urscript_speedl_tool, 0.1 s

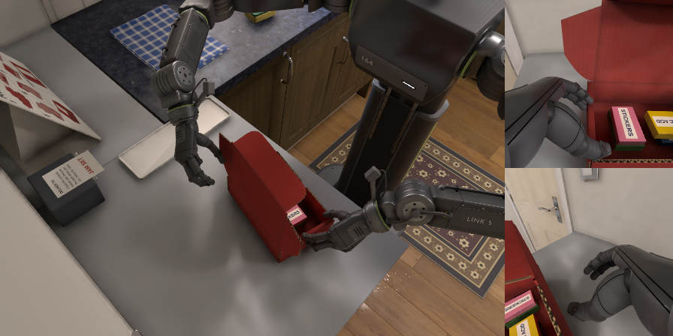R -63 701 486, 65 71 -27, -38 0 -93, 45, tips 16 13 105, 20 70 105, 5 71 106, -8 34 55, -18 33 50. L 156 768 390, -49 74 46, 64 -4 77, 57, tips 13 -5 104, 21 -75 105, 5 -75 106, -8 -34 55, -18 -33 50. Base. Camera 841, 2 82 57, 100 -2 0

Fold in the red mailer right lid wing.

speedl(in_tool([-0.045, -0.029, -0.082, -0.31, 0.00, 0.33]), a=5) # right
rq_move(97) # right
set_thumb([0.000, 0.000, 0.000]) # right
set_index([0.000, 0.000, 0.000]) # right
set_middle([0.000, 0.000, 0.000]) # right
set_ring([0.000, 0.000, 0.000]) # right
set_little([0.000, 0.000, 0.000]) # right
speedl(in_tool([0.063, 0.026, -0.050, -0.03, -0.09, 0.20]), a=5) # left
rq_move(150) # left
set_thumb([0.000, -0.034, 0.000]) # left
set_index([0.005, 0.025, 0.000]) # left
set_middle([-0.003, 0.029, -0.004]) # left
set_ring([0.000, 0.000, 0.000]) # left
set_little([0.000, 0.000, 0.000]) # left
set_base([0.000, 0.000, 0.00])
